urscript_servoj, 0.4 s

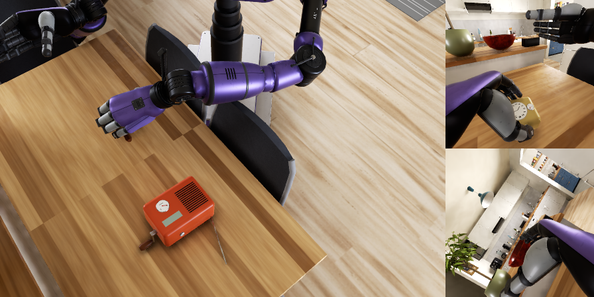R joints 27 42 -1 143 -22 -83 138, 741 -599 384, 99 2 14, 2 -100 1, 168, tips 26 -18 216, 37 182 218, 7 183 219, -22 184 213, -49 181 180. L joints 89 2 -74 73 92 -53 18, 737 -313 96, -38 -37 -85, -59 81 -9, 104, tips 25 -17 217, 37 -147 219, 6 -147 219, -22 -147 213, -48 -145 191. Torso joints 247. Camera 1614 158 1330, -52 -6 -85, -12 99 0
servoj([0.4647, 0.7313, -0.0104, 2.4892, -0.3875, -1.4539, 2.4118]) # right
rq_move(0) # right
set_thumb([0.026, -0.018, 0.216]) # right
set_index([0.037, 0.182, 0.218]) # right
set_middle([0.007, 0.183, 0.219]) # right
set_ring([-0.022, 0.184, 0.213]) # right
set_little([-0.049, 0.181, 0.180]) # right
servoj([1.5561, 0.0348, -1.2849, 1.2690, 1.6052, -0.9212, 0.3169]) # left
rq_move(97) # left
set_thumb([0.025, -0.017, 0.217]) # left
set_index([0.037, -0.147, 0.219]) # left
set_middle([0.006, -0.147, 0.219]) # left
set_ring([-0.022, -0.147, 0.213]) # left
set_little([-0.048, -0.145, 0.191]) # left
set_torso([0.247])

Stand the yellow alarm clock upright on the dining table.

servoj([0.4629, 0.7315, -0.0096, 2.4895, -0.3870, -1.4531, 2.4122]) # right
servoj([1.5697, -0.0087, -1.2867, 1.2679, 1.5530, -0.8953, 0.0929]) # left
rq_move(120) # left
set_thumb([0.028, -0.044, 0.215]) # left
set_index([0.036, -0.132, 0.219]) # left
set_middle([0.007, -0.139, 0.218]) # left
set_ring([-0.022, -0.145, 0.212]) # left
